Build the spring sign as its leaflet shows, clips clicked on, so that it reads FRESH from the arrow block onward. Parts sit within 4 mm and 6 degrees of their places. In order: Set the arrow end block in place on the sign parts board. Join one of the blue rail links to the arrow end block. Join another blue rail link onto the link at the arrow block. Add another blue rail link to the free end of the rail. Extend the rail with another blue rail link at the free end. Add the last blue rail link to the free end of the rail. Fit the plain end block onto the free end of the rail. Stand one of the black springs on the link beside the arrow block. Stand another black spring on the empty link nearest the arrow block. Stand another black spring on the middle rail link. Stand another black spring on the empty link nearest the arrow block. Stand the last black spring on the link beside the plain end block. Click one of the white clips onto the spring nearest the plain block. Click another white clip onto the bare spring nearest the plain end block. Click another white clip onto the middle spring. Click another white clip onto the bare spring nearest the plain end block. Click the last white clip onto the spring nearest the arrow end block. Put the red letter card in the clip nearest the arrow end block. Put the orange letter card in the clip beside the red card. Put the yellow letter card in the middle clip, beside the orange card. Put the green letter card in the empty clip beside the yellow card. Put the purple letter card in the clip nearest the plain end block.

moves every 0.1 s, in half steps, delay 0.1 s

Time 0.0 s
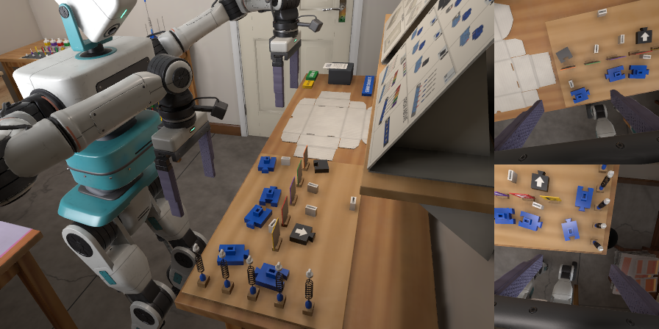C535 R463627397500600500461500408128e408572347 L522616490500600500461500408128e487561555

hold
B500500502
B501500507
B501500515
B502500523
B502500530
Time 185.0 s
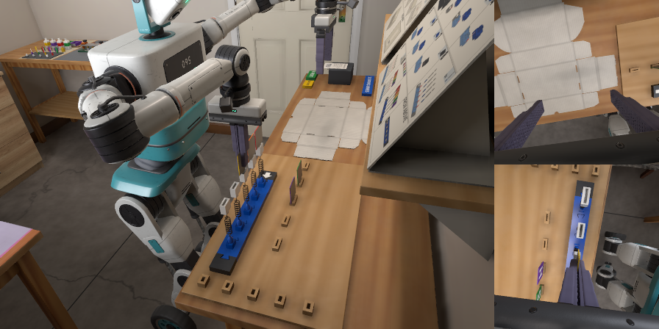C535 R488636435499600500406500534001e441576377 L559616548500600500464500407128e510566602

hold
hold
R500502500500500500519
hold
hold
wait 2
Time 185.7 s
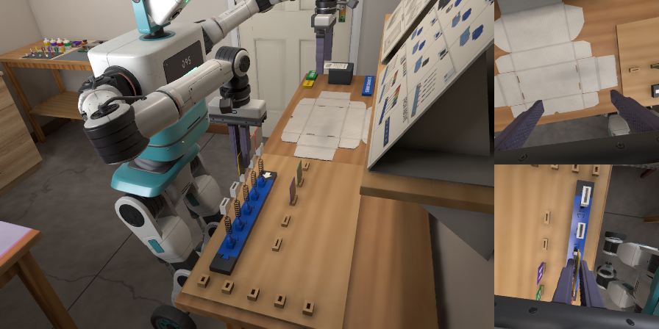C535 R488636435500600500406500534020e441577377 L559616548500600500464500407128e510566602

hold
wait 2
R500480500
R503460502500500500506
R509440508e511466513
R519428515e521458521
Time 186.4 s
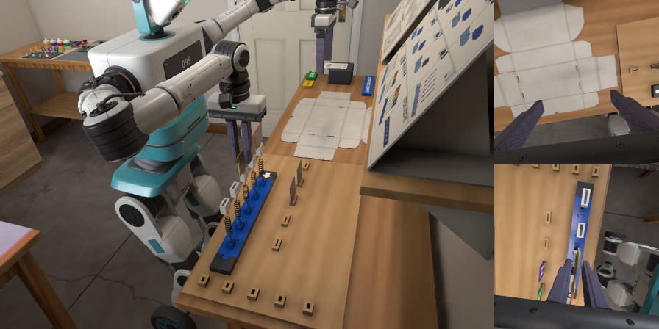C535 R488630435500600500406500534020e442572378 L559615548500600500464500407128e510565602

R534440528e537462532
R547466540
R561496550
R571522558
R573542562
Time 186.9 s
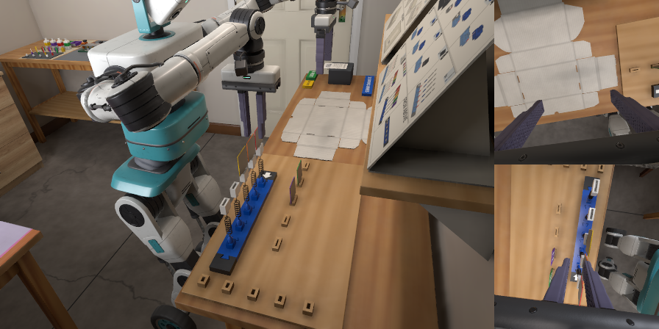C535 R501621446499600500406499534026e457567390 L559616548500600500464500407128e510566602

R574554560
R572564556
R568570554
R561578550
R555584545
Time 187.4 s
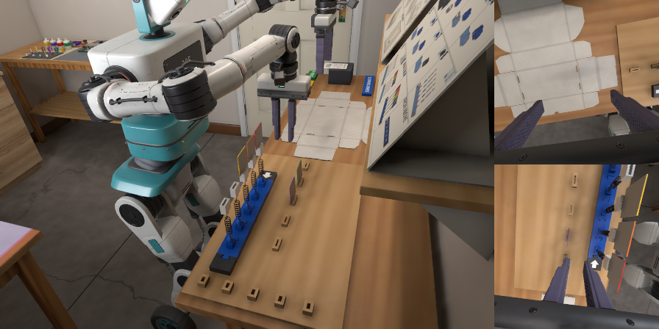C535 R520637462498600500406499534026e473575407 L559616548500600500464500407128e510566602

R544590536
R532590525
R518572512
R507550504499498497500
R501526503
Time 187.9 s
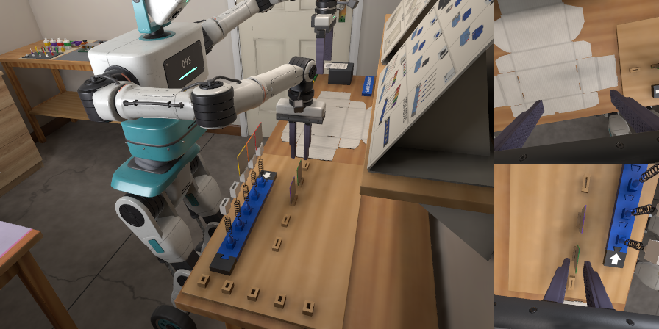C535 R529658469499600500406499534026e478586415 L559616548500600500464500407128e510566602

hold
hold
hold
R500514500
R500530500503500499500
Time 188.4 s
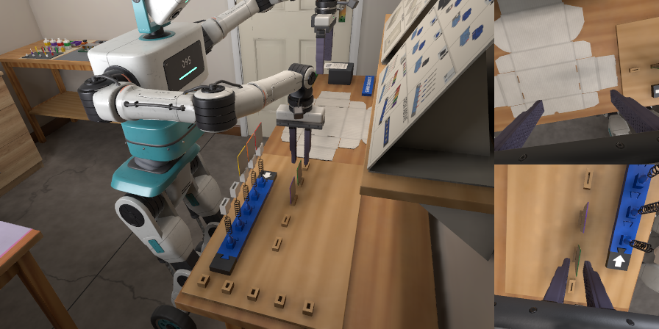C535 R529662469500600499406500533026e478587415 L559616548500600500464500407128e510566602

R500542500
R501546498
R500540500
R502528501
R500518500
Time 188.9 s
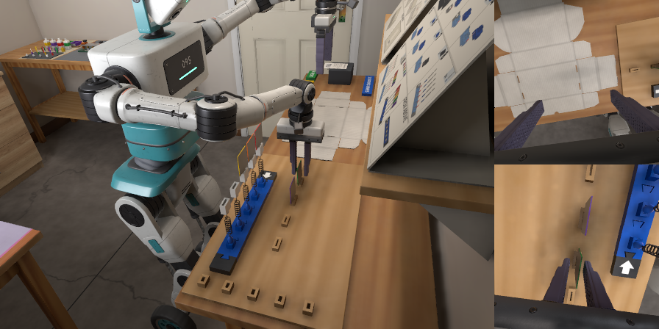C535 R529672470500600500406500533026e478593415 L559616548500600500464500407128e510566602

R500510500
hold
hold
R500500500500500500474
hold
hold
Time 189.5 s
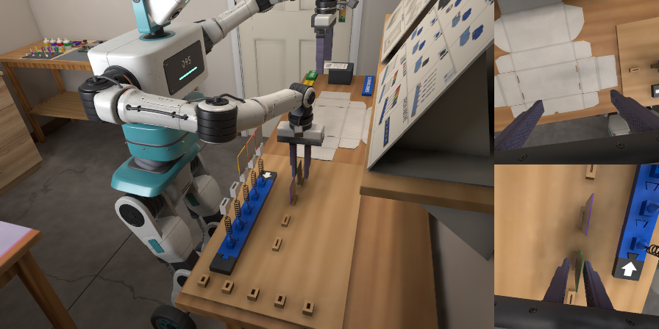C535 R529674470500600500406500533018e478593415 L559616548500600500464500407128e510566602

hold
hold
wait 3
R500482500
R500462500
R499438497
